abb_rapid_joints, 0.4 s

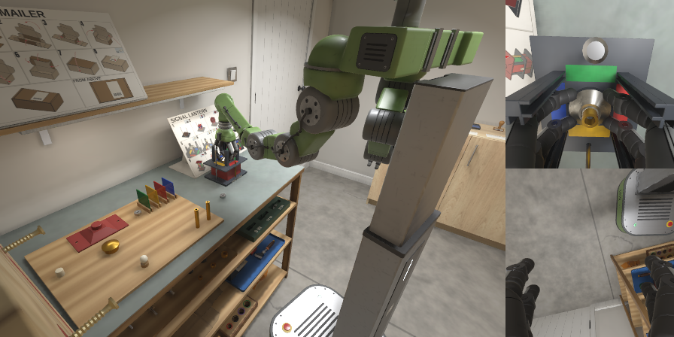R joints 73 -58 92 78 121 146 -42, 164 -463 89, 0 0 -100, 0 100 0, 126, tips 18 -74 147, 18 74 147, -18 74 147, -18 -74 147. L joints -8 33 28 50 124 143 147, 630 119 97, 0 0 -100, -97 -25 0, 29, tips 19 22 146, 18 -23 146, -18 -23 146, -18 24 146. Torso joints 744. Base. Camera -272 745 635, 66 -58 -48, -65 -76 3
T_ROB_R: MoveAbsJ [72.7,-57.8,91.6,78.2,121.1,146.3,-41.6], vmax, fine, tool0;
T_ROB_R: g_MoveTo 126.1;
T_ROB_R: Set_thumb [18.4,-73.8,146.7];
T_ROB_R: Set_index [18.4,73.7,146.7];
T_ROB_R: Set_middle [-18.4,73.7,146.7];
T_ROB_R: Set_ring [-18.4,-73.7,146.7];
T_ROB_L: MoveAbsJ [-8.1,32.7,27.8,49.8,123.9,142.7,146.8], vmax, fine, tool0;
T_ROB_L: g_MoveTo 29.1;
T_ROB_L: Set_thumb [18.8,22.3,146.0];
T_ROB_L: Set_index [18.4,-22.9,145.6];
T_ROB_L: Set_middle [-18.4,-23.1,145.9];
T_ROB_L: Set_ring [-18.4,24.4,145.8];
Set_torso [743.6];
Set_base [0.0,0.0,0.0];

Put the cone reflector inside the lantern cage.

T_ROB_R: Set_index [18.4,73.6,146.7];
T_ROB_R: Set_middle [-18.4,73.6,146.7];
T_ROB_L: MoveAbsJ [-8.1,32.7,27.9,49.8,123.9,142.7,146.8], vmax, fine, tool0;
T_ROB_L: g_MoveTo 30.4;
T_ROB_L: Set_thumb [18.7,23.6,146.0];
T_ROB_L: Set_index [18.4,-24.1,145.7];
T_ROB_L: Set_middle [-18.4,-24.4,146.0];
T_ROB_L: Set_ring [-18.4,25.5,145.8];
Set_base [-0.1,-0.2,0.0];
